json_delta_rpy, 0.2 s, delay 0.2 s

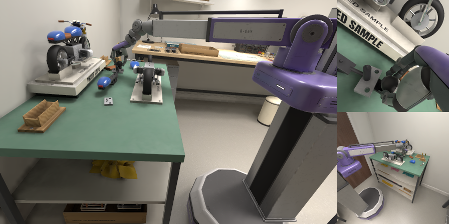R 791 -384 932, 1 -2 -100, 99 -11 1, 28, tips 16 25 122, 24 67 123, 6 71 123, -8 29 64, -17 31 56. Base. Camera 603 656 1201, -11 -87 -48, -99 7 11

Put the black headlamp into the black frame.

{"arm": {"position": {"x": -0.1, "y": 0.0, "z": -0.5}, "grip": 0.15}}
